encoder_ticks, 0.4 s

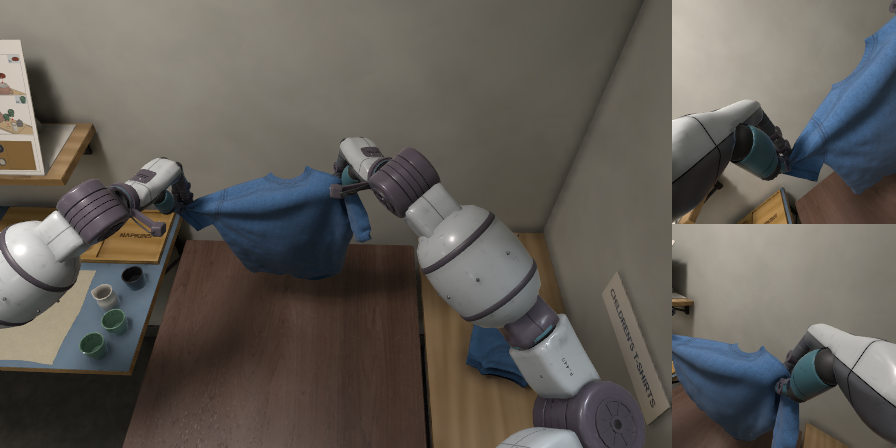R joints 104 65 -47 109 69 -69 43, 776 -321 503, 28 26 -92, 96 1 29, 0, tips 22 48 154, 31 65 156, 5 58 153. L joints 105 33 -57 106 44 -75 43, 827 10 448, 35 -13 -93, -87 32 -37, 0, tips 20 -47 154, 31 -63 155, 6 -62 154. Torso joints 422. Base. Camera 56 -254 1218, 66 -5 -75, -10 -100 -2
3226,2784,1509,3283,2837,1263,2537,0,22,48,154,31,65,156,5,58,153,3242,2423,1405,3256,2551,1192,2542,0,20,-47,154,31,-63,155,6,-62,154,422,0,0,2048

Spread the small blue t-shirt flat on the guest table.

3227,2782,1508,3280,2837,1263,2535,0,25,84,138,28,39,144,7,50,148,3242,2422,1405,3254,2552,1193,2542,0,25,-82,139,28,-39,144,7,-52,149,422,1,0,2048
